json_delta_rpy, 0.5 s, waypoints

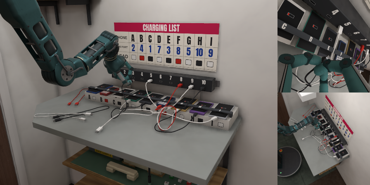R 584 143 156, 61 -12 -78, 20 -93 30, 14, tips 0 -14 138, -11 -6 125, -17 10 138. Base. Camera -91 -786 491, 58 75 -33, 78 -62 -3

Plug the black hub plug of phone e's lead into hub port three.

{"arm": {"position": {"x": 55.2, "y": 85.5, "z": -1.1}, "rotation": {"roll": -0.9, "pitch": -3.1, "yaw": 27.8}, "grip": 0.00, "thumb": {"thumb_x": 0.0, "thumb_y": 13.5, "thumb_z": -10.0}, "index": {"index_x": 0.1, "index_y": -0.6, "index_z": -0.2}, "middle": {"middle_x": 19.3, "middle_y": -11.2, "middle_z": -15.3}}}
